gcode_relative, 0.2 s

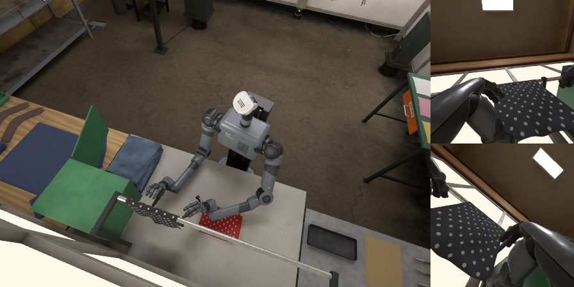R 678 -228 1078, 95 20 24, -23 -5 97, 73, tips 17 2 124, 28 91 125, 6 91 125, -17 92 121. L 642 -32 1076, 90 -36 23, 21 -9 -97, 73, tips 17 -2 124, 28 -91 124, 6 -91 125, -17 -91 121. Base. Camera 821 198 2290, -46 -23 -86, -52 85 5

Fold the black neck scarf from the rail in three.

T1 G91 G1 X5.6 Y1.2 Z0.1 A0.0 B-0.3 C0.0 S71.0
T1 M100 (thumb) -0.1 1.0 0.0
T1 M100 (index) 0.4 -0.9 0.1
T1 M100 (middle) 0.0 -1.2 0.0
T1 M100 (ring) -0.3 -1.2 0.0
T2 G91 G1 X4.1 Y0.9 Z-1.2 A0.0 B-0.4 C1.2 S71.2
T2 M100 (thumb) -0.1 -0.9 0.0
T2 M100 (index) 0.2 1.2 0.0
T2 M100 (ring) -0.2 1.2 0.0
